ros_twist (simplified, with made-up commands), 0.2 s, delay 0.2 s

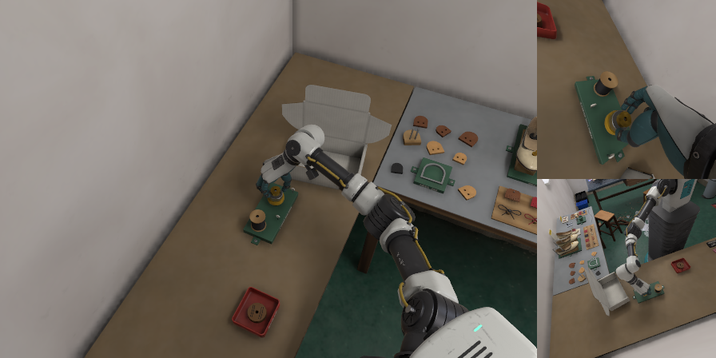R 464 -592 888, 0 1 -100, 86 51 1, 38, tips 15 20 124, 24 73 126, 6 73 125, -10 40 66, -22 39 59. Base. Camera 204 145 2051, 21 -54 -82, -95 -30 -4

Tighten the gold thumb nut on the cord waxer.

twist: {linear: {x: 0.000, y: 0.000, z: -0.003}, angular: {x: 0.01, y: 0.00, z: -0.17}}
gripper: {position: 0.025}
thumb: {thumb_x: 0.000, thumb_y: 0.000, thumb_z: 0.000}
index: {index_x: 0.000, index_y: -0.005, index_z: 0.000}
middle: {middle_x: 0.000, middle_y: 0.000, middle_z: 0.000}
ring: {ring_x: 0.000, ring_y: 0.000, ring_z: 0.000}
little: {little_x: 0.000, little_y: 0.000, little_z: 0.000}
cmd_vel: {linear: {x: 0.000, y: 0.000}, angular: {z: 0.00}}
